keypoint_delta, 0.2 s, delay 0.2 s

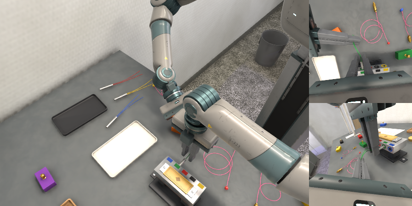R 152 723 425, 46 38 -81, -86 43 -28, 0. L 110 713 373, -1 100 -1, 73 0 -69, 17. Base. Camera 797, 0 77 63, 100 0 0

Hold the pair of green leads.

R500500500504498501496502498 L501500501492500508507500494 B500500500
